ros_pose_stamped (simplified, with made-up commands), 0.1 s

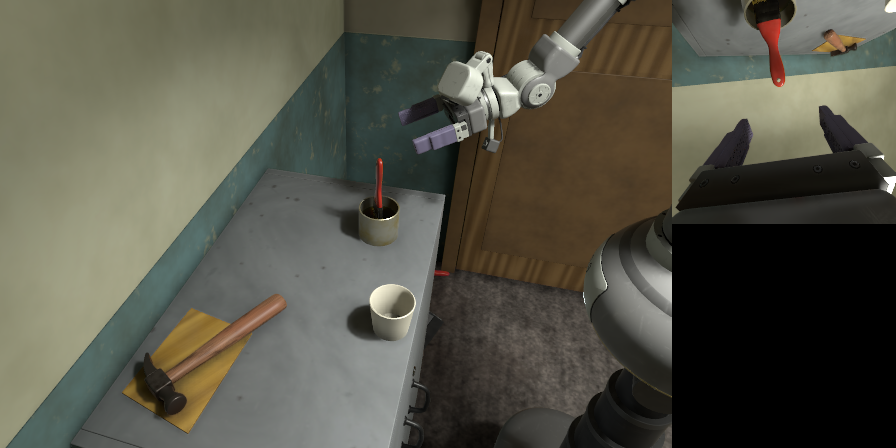R 521 -75 1139, 77 55 -32, -58 81 -1, 94. Camera 267 721 1605, 36 -68 -64, -89 -45 -3
pose: {position: {x: 0.5208, y: -0.0752, z: 1.1392}, orientation: {x: -0.249, y: 0.772, z: 0.176, w: 0.558}}
gripper: {position: 0.0940}

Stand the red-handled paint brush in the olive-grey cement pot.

pose: {position: {x: 0.5194, y: -0.0754, z: 1.1470}, orientation: {x: -0.250, y: 0.771, z: 0.177, w: 0.559}}
